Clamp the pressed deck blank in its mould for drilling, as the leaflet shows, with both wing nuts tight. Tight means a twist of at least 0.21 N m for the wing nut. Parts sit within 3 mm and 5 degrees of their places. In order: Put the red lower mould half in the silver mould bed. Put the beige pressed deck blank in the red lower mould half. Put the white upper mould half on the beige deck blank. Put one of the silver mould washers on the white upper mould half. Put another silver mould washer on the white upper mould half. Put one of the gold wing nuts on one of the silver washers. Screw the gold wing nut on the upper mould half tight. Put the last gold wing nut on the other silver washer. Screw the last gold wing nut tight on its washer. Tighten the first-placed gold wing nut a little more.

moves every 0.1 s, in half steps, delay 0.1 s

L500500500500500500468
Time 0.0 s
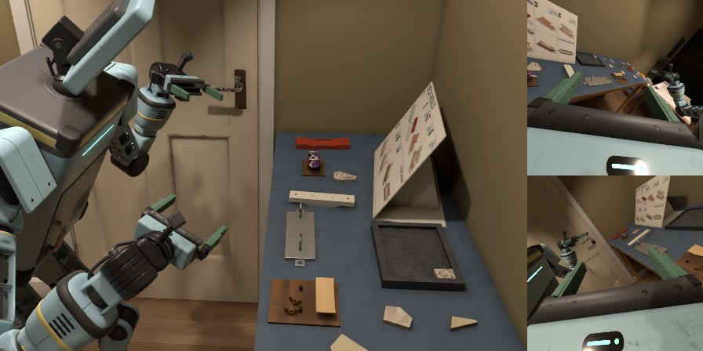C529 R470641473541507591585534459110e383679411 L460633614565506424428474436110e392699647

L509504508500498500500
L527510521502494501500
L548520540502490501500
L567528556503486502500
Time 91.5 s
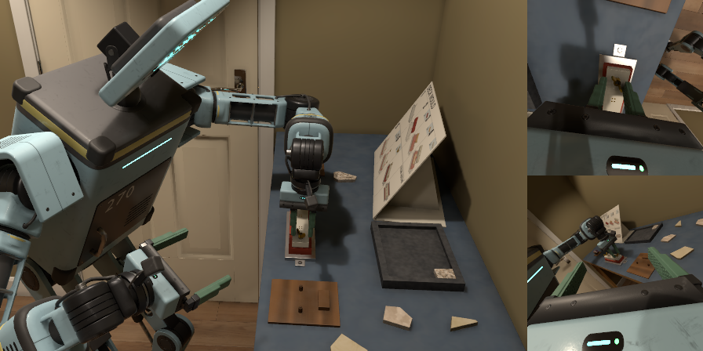C529 R477641439569507572567534433110e375679409 L525686521498600500401498513030e527639598

L536502505500486500500
L533502487500486500500
L525502473501486498500e506492471
L514500462501486498500
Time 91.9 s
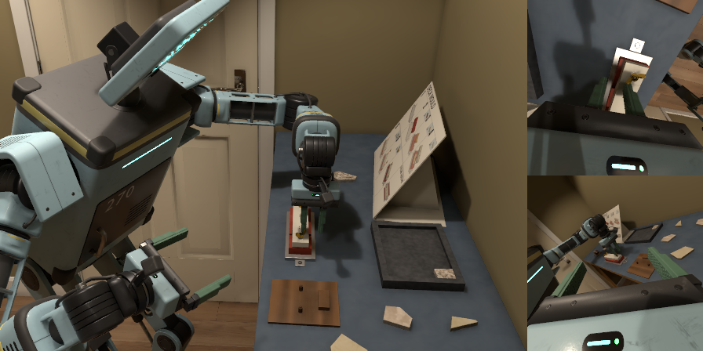C529 R477641439569507572567534433110e375679409 L532686523497600500400497502030e527639600

L498498460500486500500
L485500463500486500500
L472500476500486500500
L465500493500486500500
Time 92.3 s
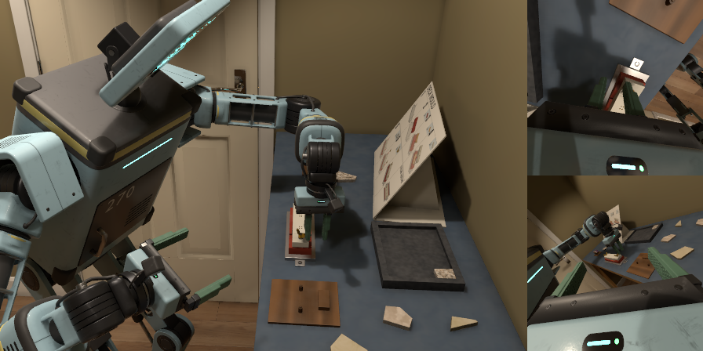C529 R478641439569507572567534433110e375679409 L532686516497600500400497491030e528638592

L464500509500486500500
L466500526500486500500
L476500540500484500500
L491500546500486500500
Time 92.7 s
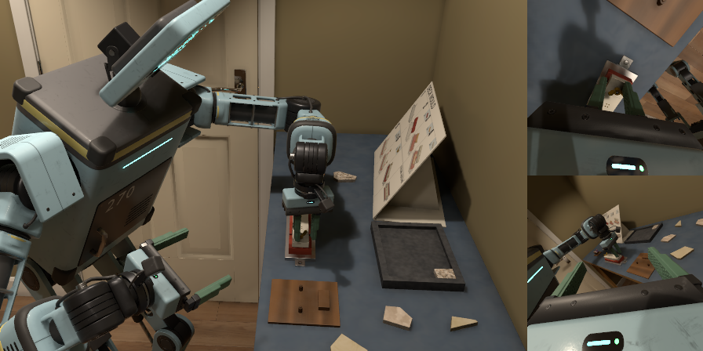C529 R478641439569507572567534433110e375679409 L526686516498600500402498482030e528639594

L508500545500486500500
L522500534502486501500
L531500518502486501500
L535502500500486500500
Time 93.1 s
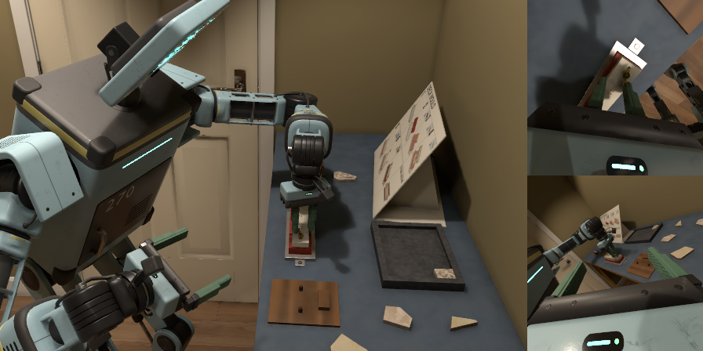C529 R477641439569507572567534433110e375679409 L526686526498600500405498470030e527639603

L534502483500484500500
L526502469500486500500
L514500462501486498500
L500500461501486498500
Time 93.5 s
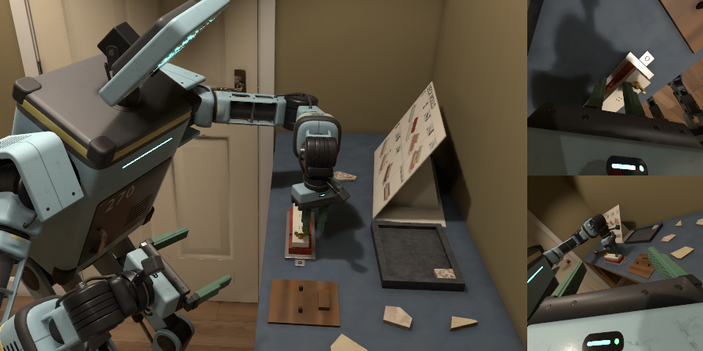C529 R477641439569507572567534433110e375679409 L533687523497600500408497460030e527639600

L484500467500486500500
L472500481498486499500
L463498496498486499500
L458498512500486500500
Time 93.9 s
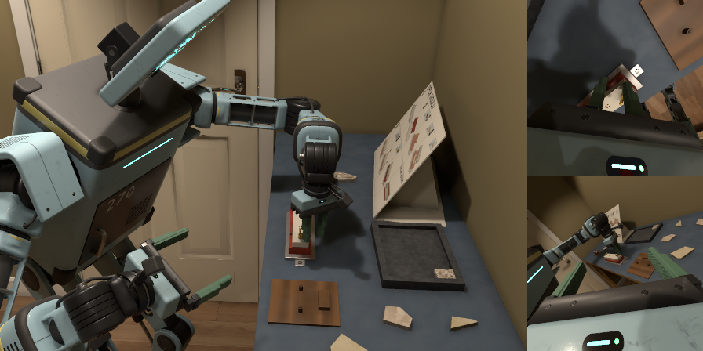C529 R478641439569507572567534433110e376679409 L531687517498600501412498452029e528639594

L463500527500484500500e497496528
L474500540501486503500
L491500543501486503500
L507500539500486500500
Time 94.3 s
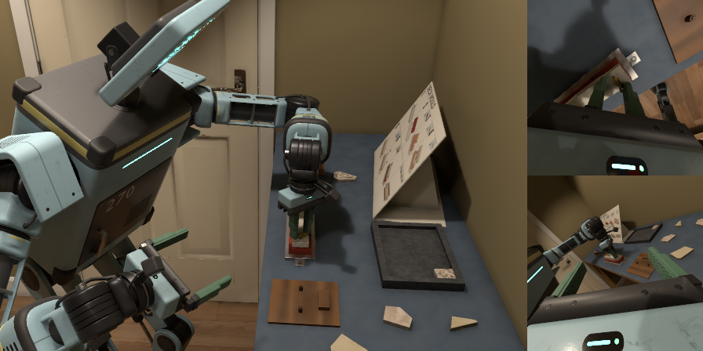C529 R478641439569507572567534433110e375679409 L524686520498600500418499442030e527639599

L521502527500486500500
L533502515502486501500
L539502500502484501500
L536502482501486498500
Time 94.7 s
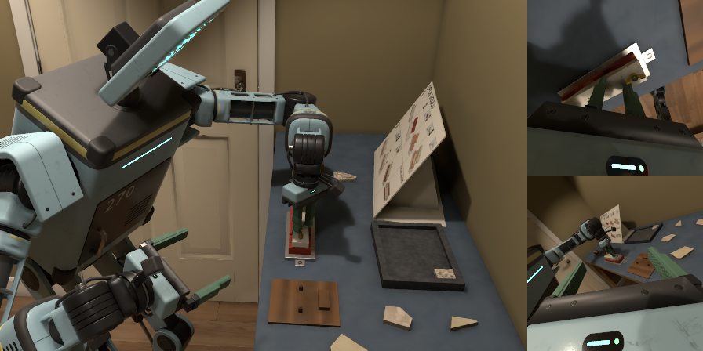C529 R477641439569507572567534433110e375679409 L526687527498600500425498434030e526639605

L526502469501486498500
L514500462500486500500
L496500463500486500500
L481500470501486498500
